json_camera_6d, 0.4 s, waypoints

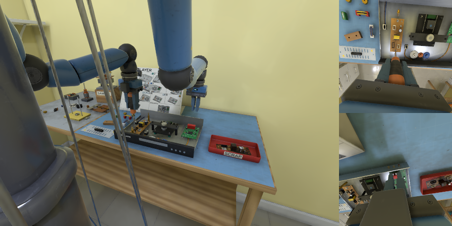R 134 -24 808, -1 90 43, 93 16 -33, 11. L -169 -33 709, -1 90 43, 89 20 -41, 29. Base. Camera 436, 1 -90 -43
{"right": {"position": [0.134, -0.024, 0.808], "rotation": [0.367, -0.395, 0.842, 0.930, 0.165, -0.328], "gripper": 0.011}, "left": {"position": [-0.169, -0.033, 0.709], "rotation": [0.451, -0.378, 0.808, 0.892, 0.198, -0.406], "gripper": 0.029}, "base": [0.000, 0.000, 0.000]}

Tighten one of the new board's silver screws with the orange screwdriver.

{"right": {"position": [0.134, -0.025, 0.808], "rotation": [0.374, -0.394, 0.840, 0.927, 0.167, -0.334], "gripper": 0.011}, "left": {"position": [-0.169, -0.037, 0.708], "rotation": [-0.239, -0.417, 0.877, 0.971, -0.097, 0.219], "gripper": 0.000}, "base": [0.001, 0.000, 0.001]}
